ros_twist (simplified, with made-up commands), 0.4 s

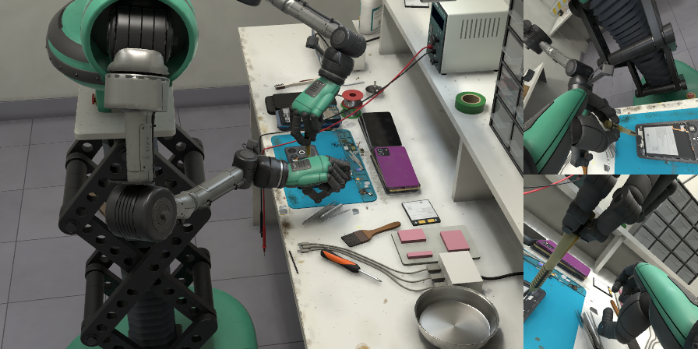R 398 -94 815, 62 1 -79, 79 2 62, 16, tips 17 25 106, 17 68 107, 6 44 74, -10 41 66, -21 39 60. L 350 7 890, 6 -5 -100, 88 48 3, 5, tips 15 -38 124, 23 -57 125, 6 -57 124, -10 -43 56, -22 -42 51. Base. Camera 75 -1509 1888, 9 81 -58, 99 -12 -1

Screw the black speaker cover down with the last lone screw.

right_twist: {linear: {x: 0.000, y: 0.000, z: 0.000}, angular: {x: 0.00, y: 0.00, z: 0.00}}
right_gripper: {position: 0.016}
right_thumb: {thumb_x: 0.000, thumb_y: 0.000, thumb_z: 0.000}
right_index: {index_x: 0.000, index_y: 0.000, index_z: 0.000}
right_middle: {middle_x: 0.000, middle_y: 0.000, middle_z: 0.000}
right_ring: {ring_x: 0.000, ring_y: 0.000, ring_z: 0.000}
right_little: {little_x: 0.000, little_y: 0.000, little_z: 0.000}
left_twist: {linear: {x: -0.001, y: -0.005, z: 0.000}, angular: {x: 0.02, y: 0.00, z: 0.00}}
left_gripper: {position: 0.000}
left_thumb: {thumb_x: -0.004, thumb_y: 0.000, thumb_z: -0.002}
left_index: {index_x: 0.000, index_y: 0.000, index_z: 0.000}
left_middle: {middle_x: 0.000, middle_y: 0.000, middle_z: 0.000}
left_ring: {ring_x: 0.000, ring_y: 0.000, ring_z: 0.000}
left_little: {little_x: 0.000, little_y: 0.000, little_z: 0.000}
cmd_vel: {linear: {x: 0.000, y: 0.000}, angular: {z: 0.000}}
